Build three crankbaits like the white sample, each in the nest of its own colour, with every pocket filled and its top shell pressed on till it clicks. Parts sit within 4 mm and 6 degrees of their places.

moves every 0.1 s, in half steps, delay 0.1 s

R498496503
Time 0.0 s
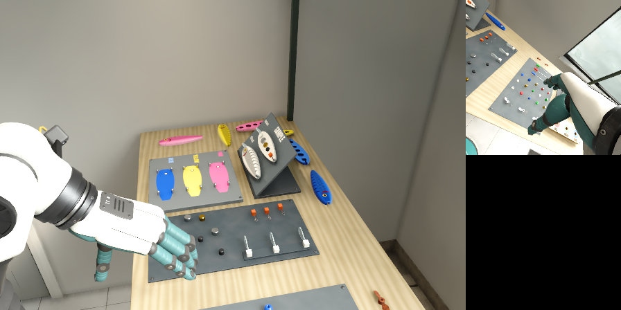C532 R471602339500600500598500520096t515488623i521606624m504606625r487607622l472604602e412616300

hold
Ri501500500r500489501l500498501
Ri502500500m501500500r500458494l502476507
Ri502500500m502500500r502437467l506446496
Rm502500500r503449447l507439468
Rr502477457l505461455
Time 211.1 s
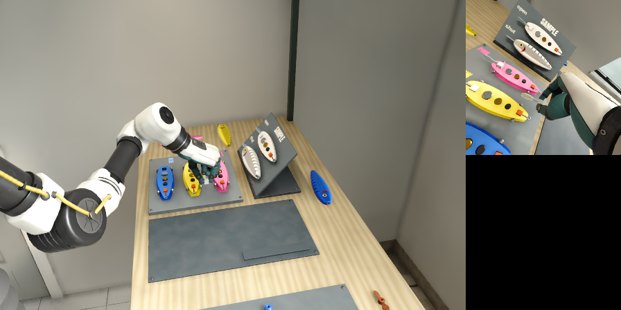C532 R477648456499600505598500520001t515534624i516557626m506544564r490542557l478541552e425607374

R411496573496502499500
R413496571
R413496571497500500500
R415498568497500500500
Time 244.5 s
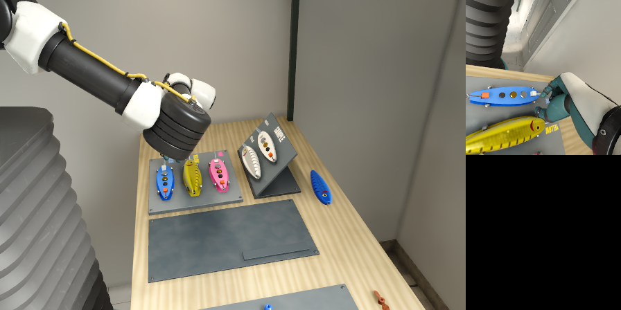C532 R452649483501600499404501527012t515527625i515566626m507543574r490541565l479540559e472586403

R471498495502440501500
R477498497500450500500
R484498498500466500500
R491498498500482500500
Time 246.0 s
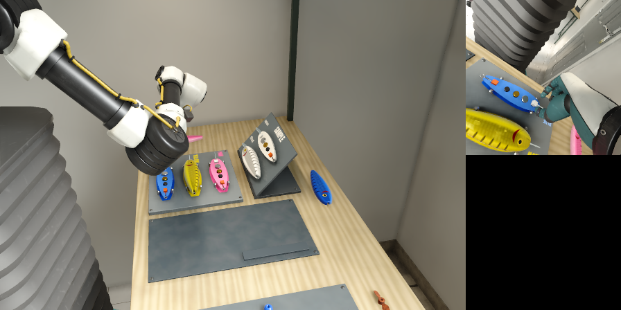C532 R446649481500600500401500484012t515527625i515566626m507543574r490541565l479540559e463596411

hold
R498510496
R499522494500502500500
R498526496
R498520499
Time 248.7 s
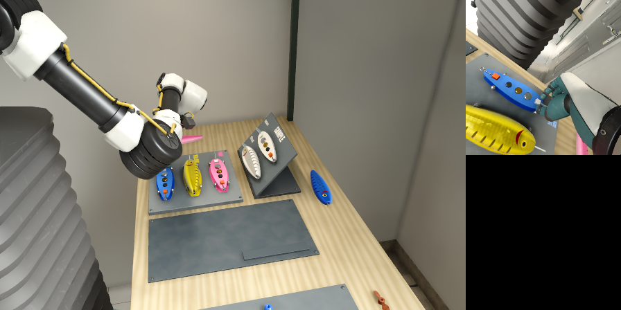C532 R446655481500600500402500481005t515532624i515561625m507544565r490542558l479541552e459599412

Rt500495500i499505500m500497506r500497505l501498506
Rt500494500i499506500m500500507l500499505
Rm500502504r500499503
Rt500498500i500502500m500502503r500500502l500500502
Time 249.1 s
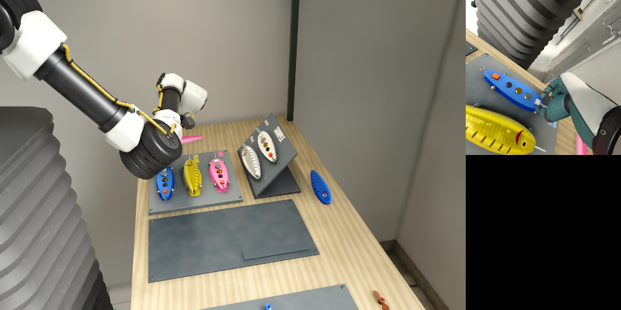C532 R446655481500600500402500481010t515529624i515565625m507542571r490539563l479539558e459599412

hold
R499494502i500499500m500500501r500501502
R500478500
R498462499
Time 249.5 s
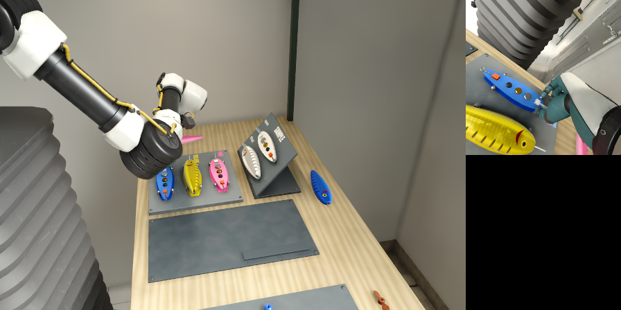C532 R446654481500600500402500481014t515527624i515567625m507544574r490540565l479539560e459599412

R498468499
hold
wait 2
Rt500499501i500502501
Rt500491502i499512502
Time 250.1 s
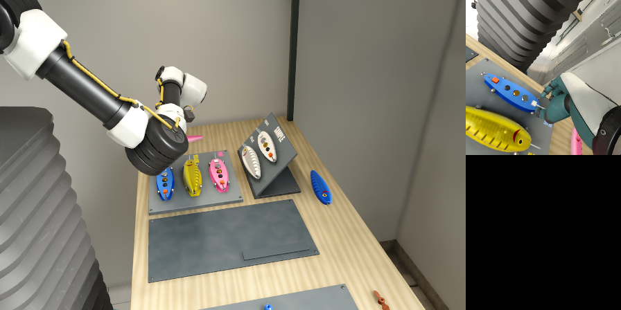C532 R447650481500600500402500481014t515527624i515566625m506544574r490540566l479539560e462596411

Rt500478502i499525501
Rt500468499i500532498
Rt501470497i501527496
hold
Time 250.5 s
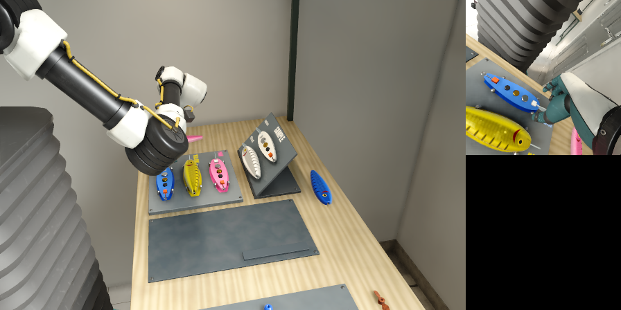C532 R447650481500600500402500481054t514501626i514596626m506544574r490540566l479539560e462596411

hold
Rt500498499
hold
hold
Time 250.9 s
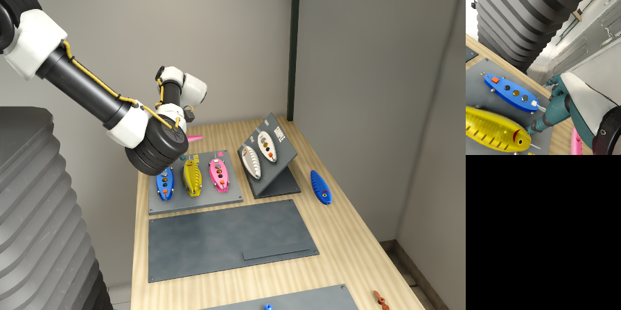C532 R447650481500600500402500481072t515488623i515606624m506544574r490540566l479539560e462596411

hold
hold
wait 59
B501498492
B502495476
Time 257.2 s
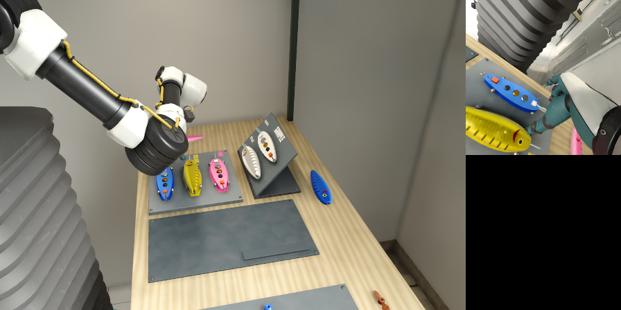C532 R447650480500600500402500482072t515488623i515606624m506544574r490540566l479539560e462596410

B504491459
B505487445
B505486440
B504486441
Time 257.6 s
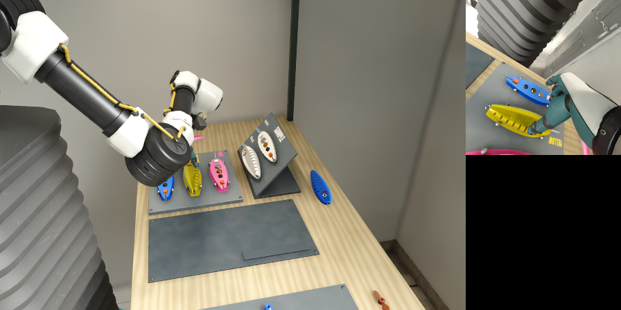C532 R459650470500600500400500494072t515488623i515606624m506544574r490540566l479539560e465596401

B504488449
B503492464
B501497483
hold
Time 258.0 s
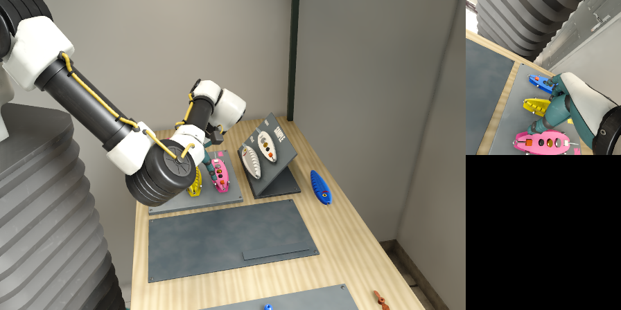C532 R471650458500600500400500507072t515488623i515606624m506544574r490540566l479539560e468596387

hold
hold
hold
hold
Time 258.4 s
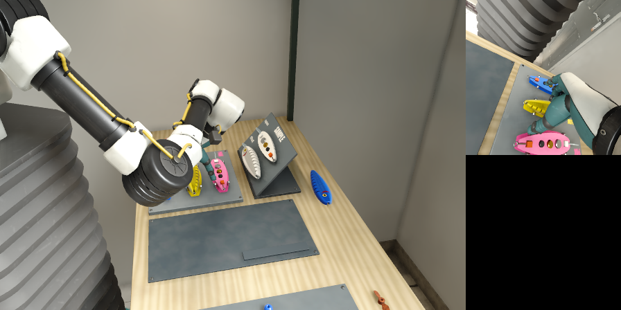C532 R470650458500600500400500507072t515488623i515606624m506544574r490540566l479539560e467596387

hold
hold
hold
hold
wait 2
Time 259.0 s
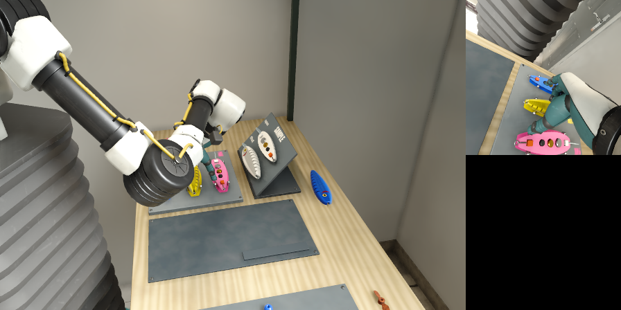C532 R471650458500600500400500507072t515488623i515606624m506544574r490540566l479539560e467596387

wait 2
R527482504499516502500t500515502i500484502
R558464508496534502500t500517499i500482498
R588450509495548503500t500516496i500485495
R597444511495554506500t500511489i501487483
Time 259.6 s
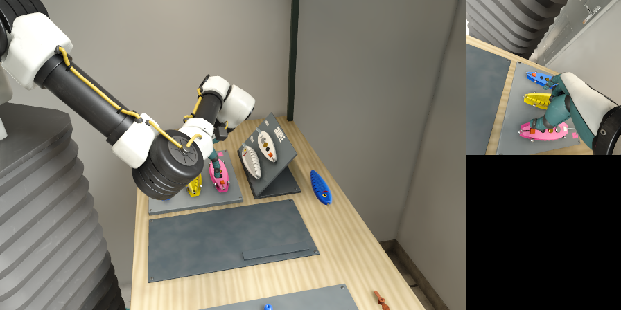C532 R478646459499600498402499522049t515503623i515589624m506544574r490540566l479539560e472592385

R601440511495558506500t501511487i501492489
R602440513493558505500t501514497i501489498m500500499r500500499l500500499
R601440511493558505500t500501497i500499496m500500501r499500500l500499500
R598442512493558505500t500505497i500496498m500499500l500500499
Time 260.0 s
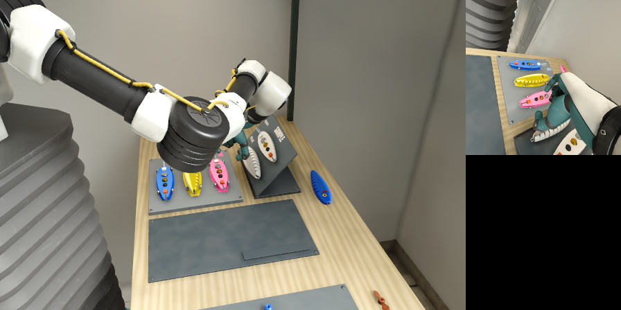C532 R498635461493600495418497557028t516517614i516577614m506544574r490540565l479539559e484576384

R599440510493558505500t501516491i502486493m500500498r500501498l500500498
R599442510493558505500t499502499i500499499m500500499r501500500l501500500
R599442510493556505500t499494497i499506498m500500501r500500501l500500501
R598444509493558505500t499489499
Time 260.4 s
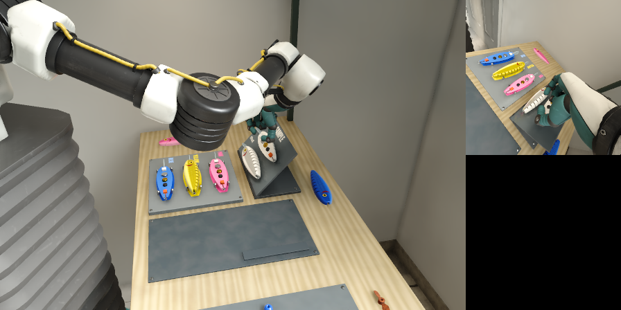C532 R518623463487599495448498585018t516524609i517570608m506544573r490540565l479539559e489567386

R593458505496560505500t500494498
R585476499496562505500
R572498493498562503500
R563512489499562504500
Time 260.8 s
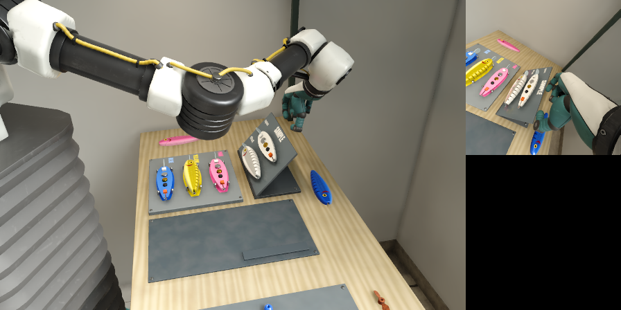C532 R539617465480598499492499600030t516516607i516578607m506543574r490540566l478539560e491564390

R555526485500562503500
R552532483502562501500
R548538482502564501500
R546538481503564502500
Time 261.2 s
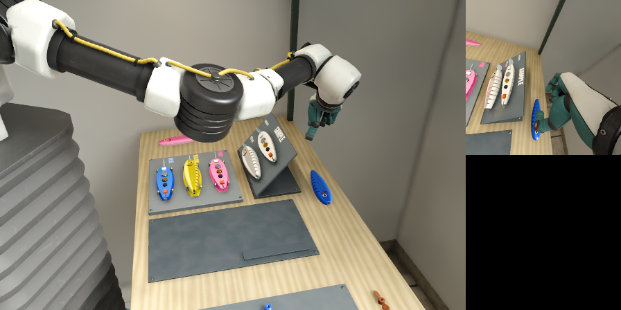C532 R550623462479597509535499594030t516516607i516578607m506543574r490540566l478539560e491564386

R545540482502564504500
R544540484500564503500
R538542487500564503500
R530544491502562501500
